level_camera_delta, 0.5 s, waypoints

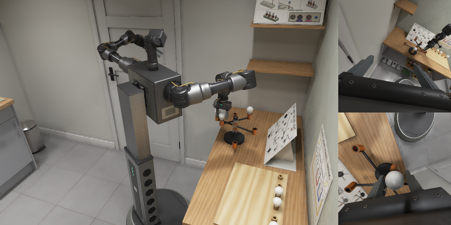R 313 963 1578, 0 100 0, -86 0 51, 54. L -108 667 2105, 81 56 -19, -14 -13 -98, 110. Base. Camera 1186, -3 50 87, 100 5 0

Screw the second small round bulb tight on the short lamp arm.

R500500501500370500500 L500500500 B500500500
